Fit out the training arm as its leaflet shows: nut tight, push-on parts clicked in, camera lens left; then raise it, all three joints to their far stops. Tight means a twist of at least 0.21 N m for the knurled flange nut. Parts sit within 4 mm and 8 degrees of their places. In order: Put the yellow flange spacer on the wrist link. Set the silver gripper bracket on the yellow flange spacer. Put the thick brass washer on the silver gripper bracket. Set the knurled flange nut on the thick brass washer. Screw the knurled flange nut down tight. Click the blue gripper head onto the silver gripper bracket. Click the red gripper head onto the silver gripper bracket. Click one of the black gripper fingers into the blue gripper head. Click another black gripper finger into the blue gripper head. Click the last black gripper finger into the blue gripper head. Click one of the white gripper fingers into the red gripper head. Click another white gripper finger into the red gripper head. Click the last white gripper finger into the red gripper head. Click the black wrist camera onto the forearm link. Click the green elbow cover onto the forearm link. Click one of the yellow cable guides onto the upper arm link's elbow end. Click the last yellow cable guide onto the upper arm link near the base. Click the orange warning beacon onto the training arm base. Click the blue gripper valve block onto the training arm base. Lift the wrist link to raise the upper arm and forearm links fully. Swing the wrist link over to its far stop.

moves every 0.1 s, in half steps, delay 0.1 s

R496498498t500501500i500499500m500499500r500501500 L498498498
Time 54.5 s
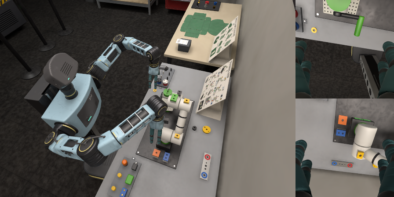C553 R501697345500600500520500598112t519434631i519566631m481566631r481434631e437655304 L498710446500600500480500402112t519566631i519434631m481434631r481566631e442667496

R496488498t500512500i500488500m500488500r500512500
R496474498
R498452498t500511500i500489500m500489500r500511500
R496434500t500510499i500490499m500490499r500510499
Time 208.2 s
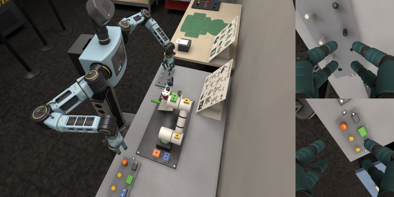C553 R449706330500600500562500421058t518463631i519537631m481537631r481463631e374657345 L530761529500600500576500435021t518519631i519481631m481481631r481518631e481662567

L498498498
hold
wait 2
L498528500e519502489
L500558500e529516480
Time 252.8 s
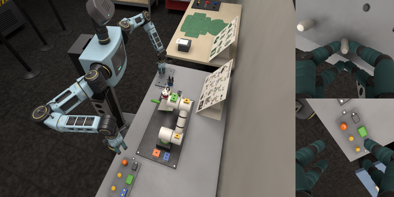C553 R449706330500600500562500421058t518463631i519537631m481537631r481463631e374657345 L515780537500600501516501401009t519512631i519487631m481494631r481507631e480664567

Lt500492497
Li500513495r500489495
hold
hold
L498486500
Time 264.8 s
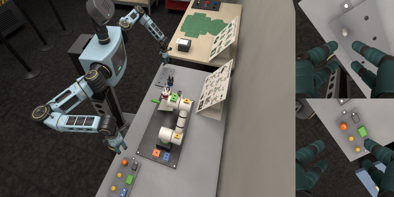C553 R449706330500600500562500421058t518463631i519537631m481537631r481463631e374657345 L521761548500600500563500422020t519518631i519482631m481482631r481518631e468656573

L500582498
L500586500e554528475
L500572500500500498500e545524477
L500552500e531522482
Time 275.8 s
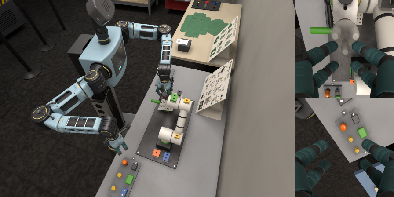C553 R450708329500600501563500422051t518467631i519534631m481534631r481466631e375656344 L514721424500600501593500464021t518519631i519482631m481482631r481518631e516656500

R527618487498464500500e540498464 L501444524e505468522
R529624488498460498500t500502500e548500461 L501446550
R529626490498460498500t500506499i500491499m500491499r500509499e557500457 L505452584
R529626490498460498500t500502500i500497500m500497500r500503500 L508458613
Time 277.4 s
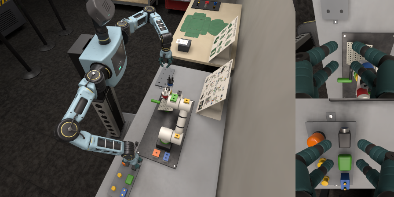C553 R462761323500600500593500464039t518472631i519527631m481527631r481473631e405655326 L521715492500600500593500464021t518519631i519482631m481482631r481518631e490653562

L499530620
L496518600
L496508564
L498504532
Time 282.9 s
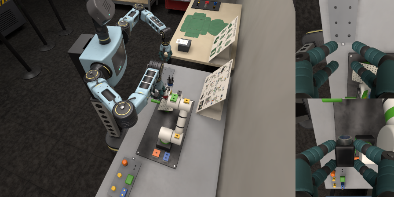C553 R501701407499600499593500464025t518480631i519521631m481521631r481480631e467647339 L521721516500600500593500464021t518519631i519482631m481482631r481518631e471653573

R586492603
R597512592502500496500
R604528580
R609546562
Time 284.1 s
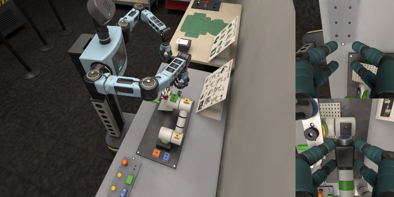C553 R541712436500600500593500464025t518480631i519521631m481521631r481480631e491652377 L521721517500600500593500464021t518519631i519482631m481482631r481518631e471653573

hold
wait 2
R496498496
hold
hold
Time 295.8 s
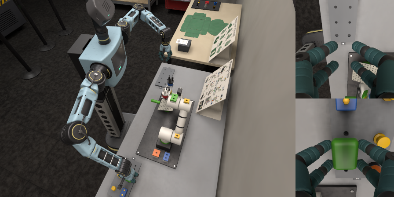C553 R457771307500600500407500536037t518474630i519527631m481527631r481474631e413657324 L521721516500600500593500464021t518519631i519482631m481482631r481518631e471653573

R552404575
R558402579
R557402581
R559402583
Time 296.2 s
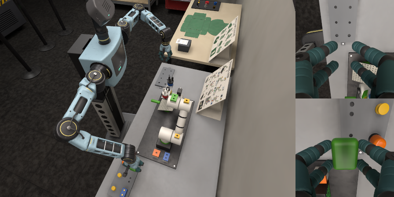C553 R466755319501600499407501536037t518474630i519527631m481527631r481474631e406653326 L521721516500600500593500464021t518519631i519482631m481482631r481518631e471653573

R559404583
R559404583
R559406583
R561406586
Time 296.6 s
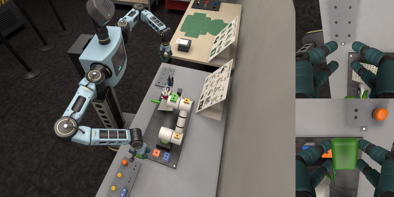C553 R476739332501600499407501536037t518474630i519527631m481527631r481474631e406652326 L521721516500600500593500464021t518519631i519482631m481482631r481518631e471653573

R561406586
R563406586
R561408586
R563408588
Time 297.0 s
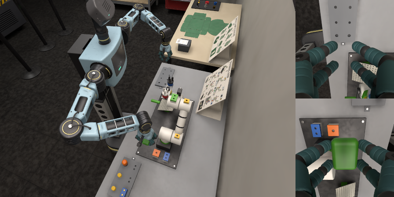C553 R485725344501600499407501536037t518474630i519527631m481527631r481474631e413653324 L521721516500600500593500464021t518519631i519482631m481482631r481518631e471653573

R563410588
R563410588e604486504 Le498500500
R563412588e607476512
R565412588e611474518
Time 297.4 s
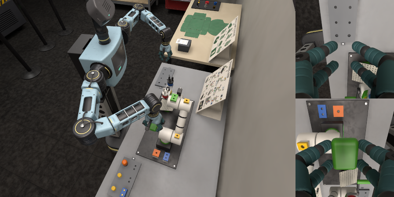C553 R496710358500600499407501536037t518474630i519527631m481527631r481474631e428652324 L521721516500600500593500464021t518519631i519482631m481482631r481518631e471653573

R563414590e613470528
R565416592
R565418592
R565420594
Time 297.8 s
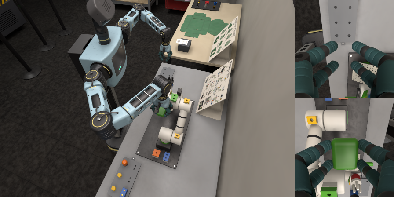C553 R509694375500600499407500536037t518474630i519527631m481527631r481474631e447647327 L521721516500600500593500464021t518519631i519482631m481482631r481518631e471653573

R565424596
R567430598
R565436598
R559448591
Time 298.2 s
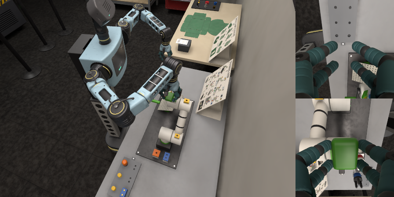C553 R521681391500600500407500536037t518474630i519527631m481527631r481474631e465641338 L521721516500600500593500464021t518519631i519482631m481482631r481518631e471653573

R548462577
R529476550
hold
hold
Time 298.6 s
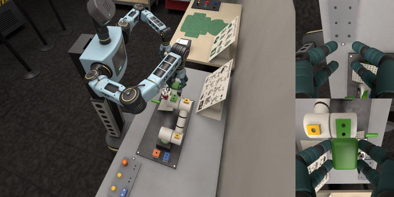C553 R529675403499600499407500536037t518474630i519527631m481527631r481474631e476637349 L521721517500600500593500464021t518519631i519482631m481482631r481518631e471653573

hold
hold
R498500500 L498498500
R496510492
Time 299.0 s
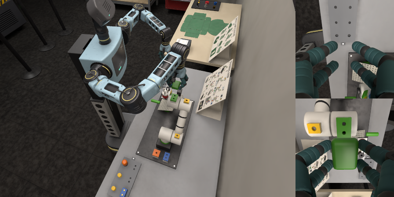C553 R529675403500600500407500536037t518474630i519527631m481527631r481474631e476637350 L521721516500600500593500464021t518519631i519482631m481482631r481518631e471653573

R491530477
R488550467
R488566467
R491566475
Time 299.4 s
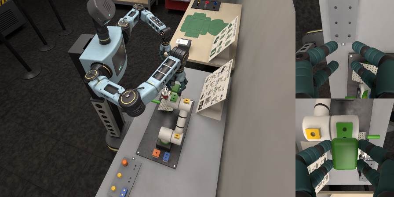C553 R528680400500600500407500536037t518474630i519527631m481527631r481474631e475639348 L521721517500600500593500464021t518519631i519482631m481482631r481518631e471653573

R495554488
R496536494
hold
hold
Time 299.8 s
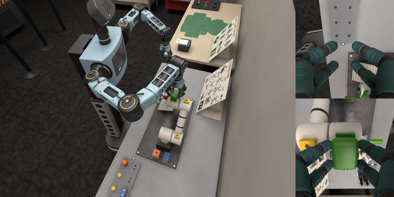C553 R528689398500600500407500536037t518474630i519527631m481527631r481474631e473643345 L521721517500600500593500464021t518519631i519482631m481482631r481518631e470653573

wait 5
R496500498
hold
Rt500509498i500484495
hold
R498498498
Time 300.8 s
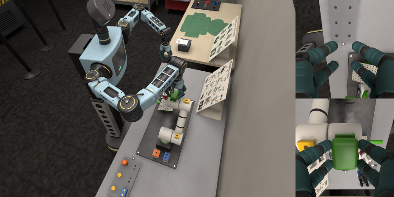C553 R527690398500600500407500536037t518474630i519527631m481527631r481474631e473644344 L521721517500600500593500464021t518519631i519482631m481482631r481518631e471653573

hold
Rt500511498i500480494m500481494r500519495
Rt500520494i500469487m500469487r500530488
R496502500t500523492i500464483m500464484r500536484
R496506500t500524491i500464482m500464483r500536483
R498508500
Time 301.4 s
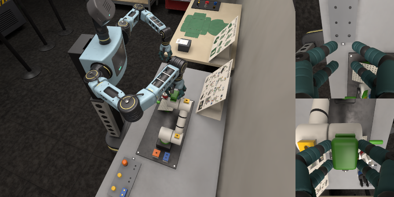C553 R527690398500600500407500536036t518474631i519526630m481526631r481474631e473644344 L521721517500600500593500464021t518519631i519482631m481482631r481518631e471653573

R498510498
R498512498
R498512498
R498514500
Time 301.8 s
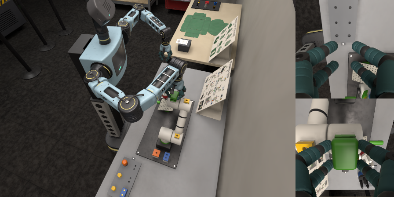C553 R527691398500600500407500536035t518475630i519526630m481526631r481474631e473644344 L521721517500600500593500464021t518519631i519482631m481482631r481518631e471653573

R498512500
R498512500
R498516500
R498518500500500502500
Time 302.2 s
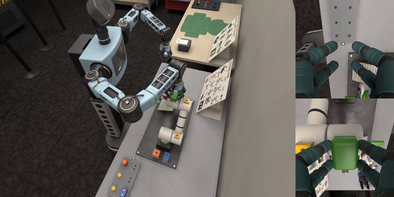C553 R527693398501600500407501536035t518475630i519526630m481526630r481474631e473645344 L521721517500600500593500464021t518519631i519482631m481482631r481518631e471653573

R498520500
Rt500524491i500465484
hold
R500500498500500500500
hold
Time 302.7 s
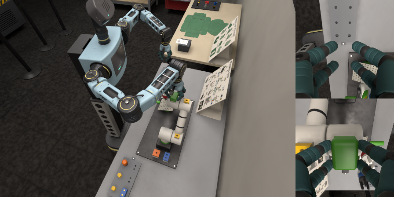C553 R527693398500600500407500536035t518475630i519526630m481526630r481474631e473645344 L521721517500600500593500464021t518519631i519482631m481482631r481518631e471653573

hold
hold
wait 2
R498500500t500516495i500475491m500475491r500524491
Rt500504499i500494499m500494499r500506499
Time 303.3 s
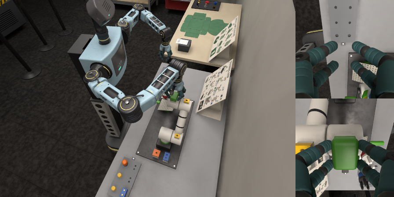C553 R527693398500600500407500536035t518475630i519526630m481526630r481475631e473645344 L521721517500600500593500464021t518519631i519482631m481482631r481518631e471653573

Rt500498500i500502500m500502500r500498500
Rt500496500i500503500m500503500r500496500
Rt500494500i500505500m500505500r500494500
R498500500t500494500i500506500m500505500r500493500
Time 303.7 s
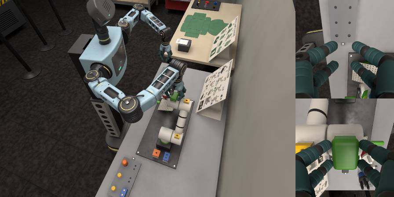C553 R527693398500600500407500536042t518472630i519529630m481529631r481472631e473645344 L521721517500600500593500464021t518519631i519482631m481482631r481518631e471653573

Rr500495500
Ri500502500
R496490498t500499501i500500501
R496476498
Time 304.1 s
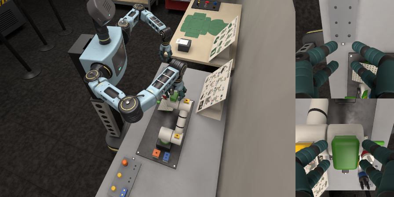C553 R528693398500600500407500536051t518467630i519534630m481533631r481467631e473645344 L521721517500600500593500464021t518519631i519482631m481482631r481518631e471653573

R496460498t500504501i500495501m500495501r500505501
R492450494t500505500i500495500
R479450481t500505500i500495500m500495500r500505500
R458456460t500505500i500495500m500495500r500505500
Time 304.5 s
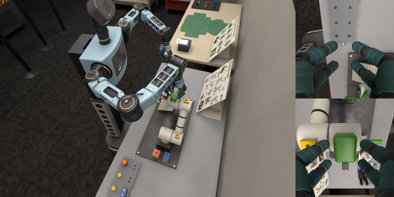C553 R527686397500600500407500536044t518470631i519530631m481530631r481470631e473643344 L521721517500600500593500464021t518519631i519482631m481482631r481518631e471653573

R436472434t500501500i500498500m500498500r500502500
R417494415500500502500t500507498i500488497m500488497r500512497
R405514402t500503500i500497500m500497500r500503500
R403532400t500510498i500485496m500486496r500514496
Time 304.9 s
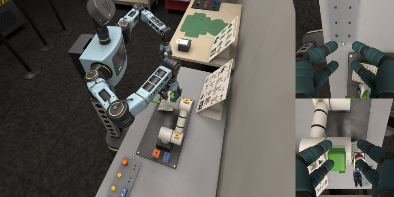C553 R517682387501600500407501536033t518475630i519524630m481523630r481476630e464642337 L521721517500600500593500464021t518519631i519482631m481482631r481518631e470653573

R403548402t500499501i500502501m500503501r500498501
R407558405i500503501
R409568409t500496501
R411574411
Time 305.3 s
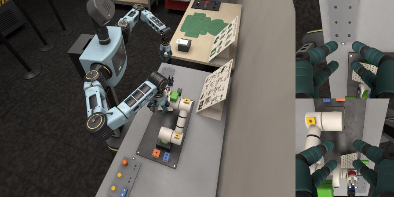C553 R501690371501600500407501536029t518476631i519522631m481522630r481478630e443647326 L521721516500600500593500464021t518519631i519482631m481482631r481518631e471653573

R415578415
R417582417
R418586421
R420590423
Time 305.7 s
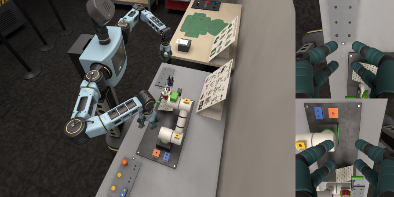C553 R489702358500600500407500536032t518476631i519524631m481524631r481476631e421651323 L521721516500600500593500464021t518519631i519482631m481482631r481518631e471653573

R422592425
R422594425e410500525 Le502500498
R422596427
R422598431
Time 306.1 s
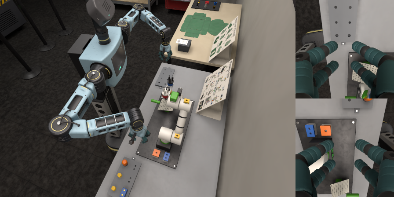C553 R475720343500600501407500536032t518476631i519524631m481525631r481476631e403651327 L521721516500600500593500464021t518519631i519482631m481482631r481518631e471653573

R424598434
R424598434
R422598433
R422598433e477500511
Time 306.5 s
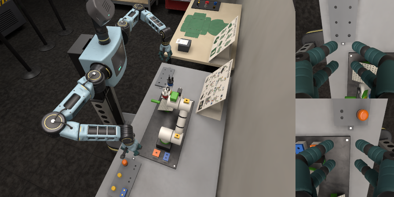C553 R462737332500600501407499536032t518476631i519524631m481525631r481476631e394650331 L521721516500600500593500464021t518519631i519482631m481482631r481518631e471653573

R420598435e486504507
R417596437e496504502
R419590441
R425578446
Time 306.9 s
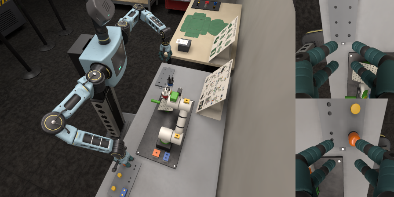C553 R449754321500600501407499536032t518476631i519524631m481525631r481476631e391650332 L521721516500600500593500464021t518519631i519482631m481482631r481518631e471653573

R442556459
R465530476
hold
hold
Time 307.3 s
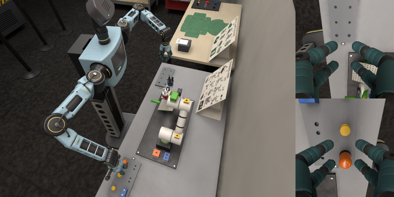C553 R440763315500600500407500536032t518476631i519524631m481525631r481476631e393650331 L521721516500600500593500464021t518519631i519482631m481482631r481518631e471653573

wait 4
R500500502
hold
hold
hold
R500528500
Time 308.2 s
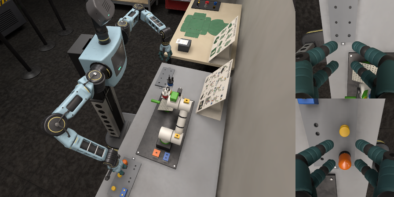C553 R440763315500600500407500536032t518476631i519524631m481525631r481476631e393650331 L521721516500600500593500464021t518519631i519482631m481482631r481518631e471653573

R500556500
R498580498e578522466
R498586498e588526469
R498574502e577528478
